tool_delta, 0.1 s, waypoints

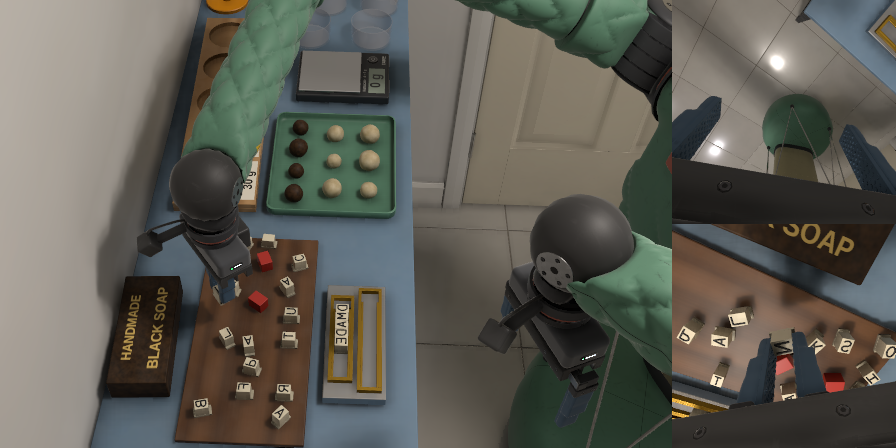R -152 965 719, 0 100 0, -57 0 82, 17. L 221 787 481, 0 100 0, -36 0 93, 110. Camera 1038, 1 76 66, 100 -1 0

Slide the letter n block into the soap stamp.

R469482492500500478483 L501500500500500500500
